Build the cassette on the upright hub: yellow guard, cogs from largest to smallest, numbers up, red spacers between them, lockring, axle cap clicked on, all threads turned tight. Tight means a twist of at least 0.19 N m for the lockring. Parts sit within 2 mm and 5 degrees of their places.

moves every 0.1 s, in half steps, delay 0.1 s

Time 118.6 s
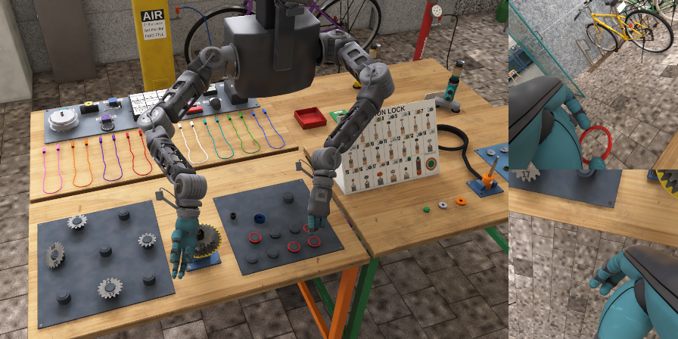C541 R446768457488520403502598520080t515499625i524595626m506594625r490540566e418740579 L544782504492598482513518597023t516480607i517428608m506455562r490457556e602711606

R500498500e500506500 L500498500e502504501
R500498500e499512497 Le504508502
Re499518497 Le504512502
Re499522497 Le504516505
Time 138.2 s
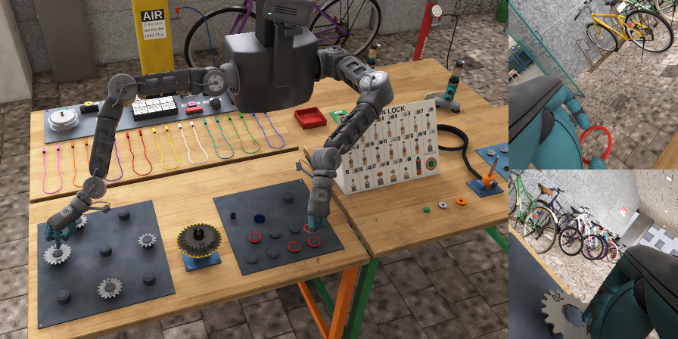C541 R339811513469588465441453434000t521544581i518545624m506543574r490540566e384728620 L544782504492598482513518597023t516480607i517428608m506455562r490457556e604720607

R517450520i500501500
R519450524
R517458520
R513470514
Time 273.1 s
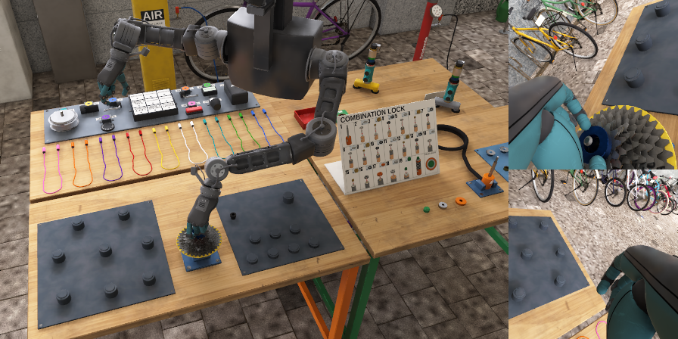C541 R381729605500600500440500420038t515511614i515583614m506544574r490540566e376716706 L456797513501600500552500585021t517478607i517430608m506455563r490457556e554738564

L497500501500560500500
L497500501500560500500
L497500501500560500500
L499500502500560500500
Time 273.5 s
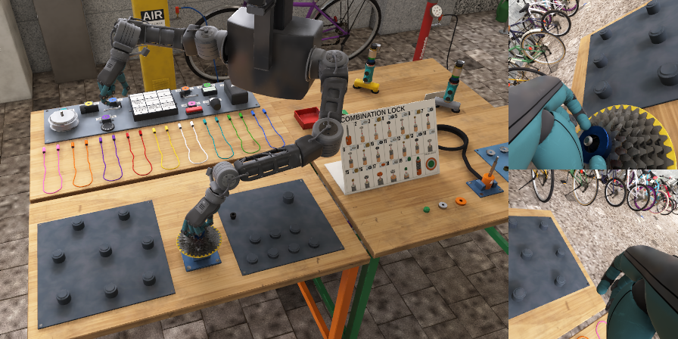C541 R382729605500600500440500420038t515511614i515583614m506544574r490540566e376716706 L456797513500600500583500556021t517478607i517430608m506455563r490457556e558738563

L499500502500560500500
L499502502500560500500
L499502502500560500500
L498502504500560500500t497481493i503517492
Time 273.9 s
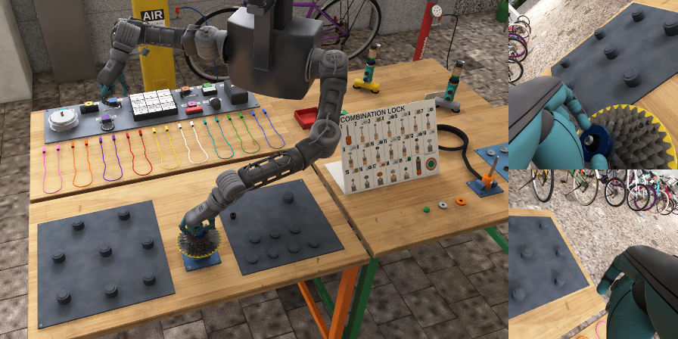C541 R381729604500600500440500420038t515511614i515583614m506544574r490540566e376716706 L456797513499600500599501517021t520478607i517429608m506455563r490457556e553741565

L500502504499560497500
L500504504499558497500
L500504504498540499500
L500500500500496500500
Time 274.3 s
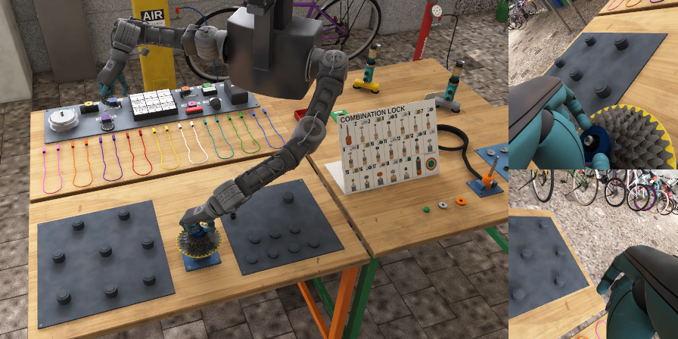C541 R381729604500600500440500420038t515511614i515583614m506544574r490540566e376716706 L456797513499600501598501481021t521478608i517430608m506455563r490457556e541739568

hold
hold
hold
L501502498t496481491
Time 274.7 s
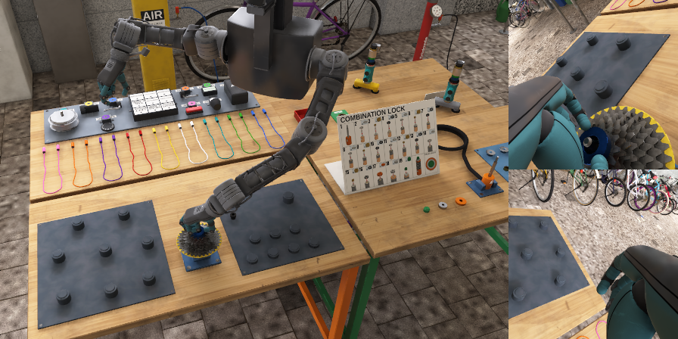C541 R381730605500600500440500420038t515511614i515583614m506544574r490540566e376716706 L456797514500600501599501489021t519478608i517430608m506455563r490457556e544740567

L500500500500500500500
hold
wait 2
Lt498482493
L501500498t498491497i502508497
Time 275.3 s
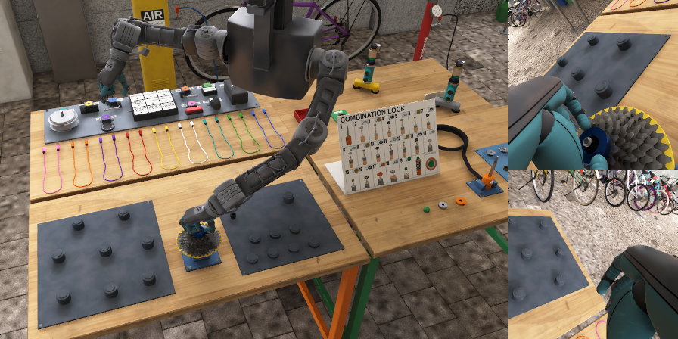C541 R381729605500600500440500420038t515511614i515583614m506544574r490540566e376716706 L456797514499600501599501489021t518478608i517430608m506455563r490457556e544740567

L501502498498500499500t500501500i500500501
L501502498498498499500t500503500i500498500
L501498498t499505500i499495500
L501484498t498505500i499493500m500501503r500501503
L500464500t498495499i500504500m500502512r500503510
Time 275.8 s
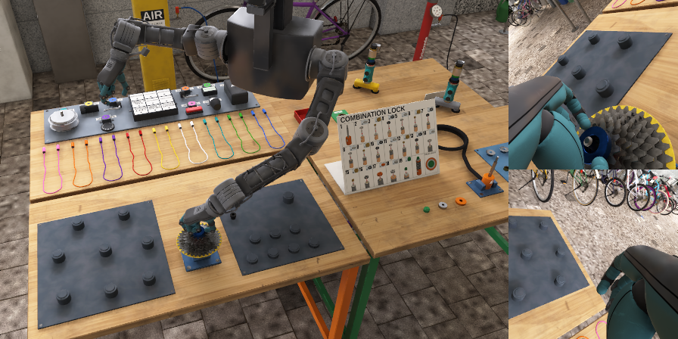C541 R381729605500600500440500420038t515511614i515583614m506544574r490540566e376716706 L456797513500600501599500490027t518482608i516426608m506455563r490457556e545739567

L504450505500496500500i500505500
L509448514501492498500t500494499i501505500
L521464534500482496500i501505500
L531482553500474496500
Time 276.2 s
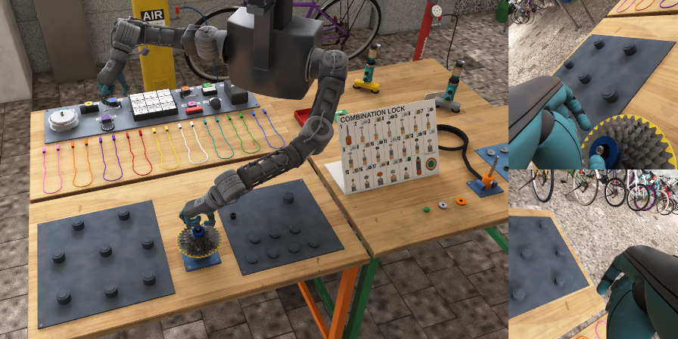C541 R381729605500600500440500420038t515511614i515583614m506544574r490540566e376716706 L457787515501600501600499494018t517477607i517430608m506457574r490460566e554737564

L540502566500466496500t500498500e598502486
L542530574502460496500t501497500e593504495
L542554579502456496500
L545570582501452498500t500499499i500503499m500500499
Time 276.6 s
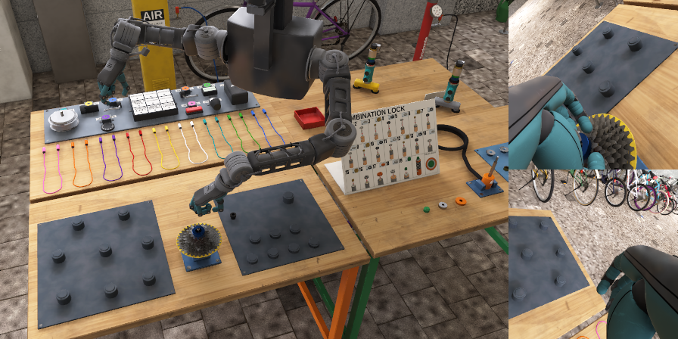C541 R381729604500600500440500420038t515511614i515583614m506544574r490540566e376716706 L466790529504600501598496520013t517474607i518434608m506457574r490460566e573739562

L545570582500452500500t500501500i500501500m500499500
L546572581499452502500t500499500i500499500
L545570578498452504500
L542568574498454504500
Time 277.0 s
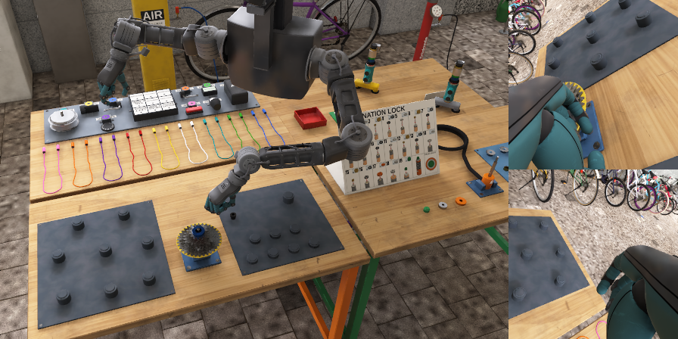C541 R381729605500600500440500420038t515511614i515583614m506544574r490540566e376716706 L475805546504600501585496552013t517473607i518434608m506456574r490460566e585747566

L537564563498458504500t499504500i499496500m500501500
L527552544498468504500e514538521
L516538526498480504500e507524513
L506518510499490502500t500501500
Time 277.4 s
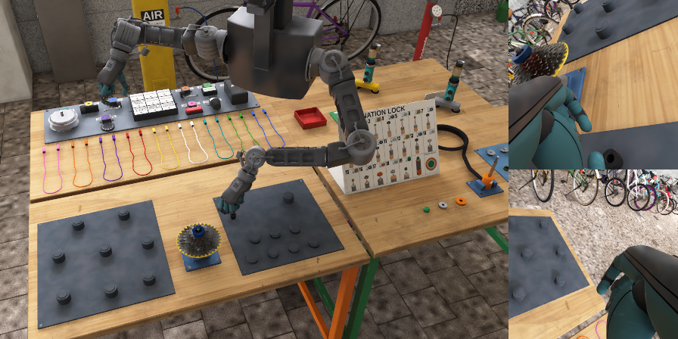C541 R381730605500600500440500420038t515511614i515583614m506544574r490540566e376716706 L482816557501600500569499573017t517476607i517431608m506457574r490460566e589755571

hold
hold
hold
L499514497
